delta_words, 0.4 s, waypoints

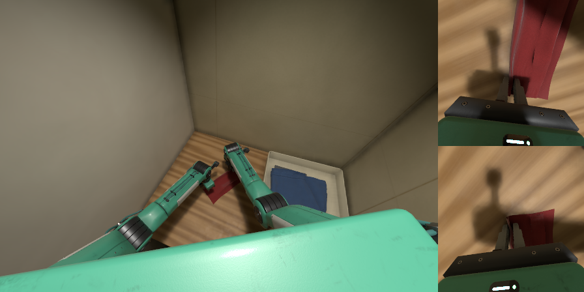R 87 891 521, 8 99 6, 59 0 -81, 11. L -63 891 404, 9 99 6, 59 -1 -81, 12. Base. Head -9 52. Camera 905, 0 79 62, 100 0 0

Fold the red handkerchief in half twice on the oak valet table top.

R right 4 down 1 near 5 tipaway 0 close 9 L right 3 down 1 near 5 tipaway 0 close 9 B500500500 E501501
